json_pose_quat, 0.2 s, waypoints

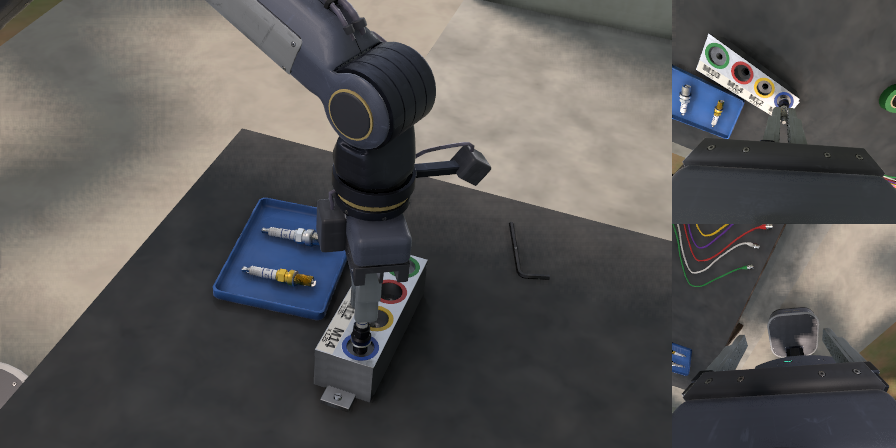R 441 57 279, 0 0 -100, 0 -100 0, 110. L 427 592 109, 0 0 -100, 99 -12 0, 9. Camera 1050 360 751, -73 24 -64, 28 96 3
{"right": {"position": [0.441, 0.057, 0.279], "rotation": [0.001, 1.000, 0.000, -0.001], "gripper": 0.110}, "left": {"position": [0.427, 0.592, 0.109], "rotation": [0.002, 0.749, 0.663, 0.000], "gripper": 0.009}}

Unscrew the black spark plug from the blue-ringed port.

{"right": {"rotation": [0.000, 1.000, 0.000, -0.001]}, "left": {"position": [0.425, 0.594, 0.113], "rotation": [0.003, 0.377, 0.926, 0.000], "gripper": 0.000}}
